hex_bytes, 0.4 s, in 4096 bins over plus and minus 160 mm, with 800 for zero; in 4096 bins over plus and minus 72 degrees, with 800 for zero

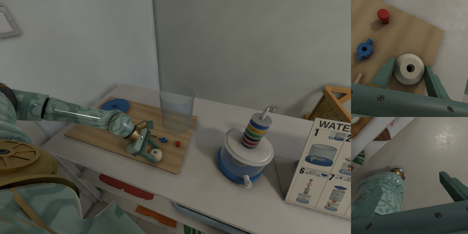R 437 598 -140, 0 100 0, 72 0 -69, 110. L -88 528 347, 56 82 -8, -13 0 -99, 55. Base. Head 36 42. Camera 1335, 0 67 74, 100 0 0

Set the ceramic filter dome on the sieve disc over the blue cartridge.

8008008008008008000008518077A88017FE7FB97D800800800800800
